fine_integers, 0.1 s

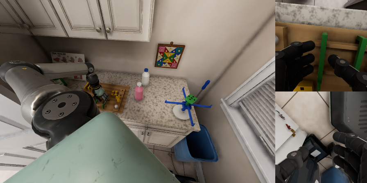R 59 -326 559, -1 0 -100, 0 100 0, 40, tips 0 -30 145, 23 28 146, 0 28 146, -23 28 146. L 231 612 1013, -4 -11 -99, -60 80 -6, 21, tips 0 21 145, 23 -19 146, 0 -18 146, -23 -19 146. Base. Head 45 48. Camera 107 57 1664, 47 47 -74, 70 -71 0
5947,-32625,55889,25,-31287,69,3975,0,-2988,14478,2303,2757,14640,0,2757,14640,-2303,2757,14640,23058,61227,101281,9608,-29130,1346,2124,0,2060,14521,2303,-1883,14625,0,-1834,14604,-2303,-1912,14646,0,0,0,7798,8382

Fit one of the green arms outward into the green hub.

5945,-32620,55894,24,-31287,60,4009,0,-2981,14486,2303,2791,14647,0,2791,14647,-2303,2791,14647,23073,61251,101075,9605,-29132,1347,2124,0,2070,14477,2303,-1895,14621,0,-1868,14615,-2303,-1923,14641,-6,-4,-3,7783,8381
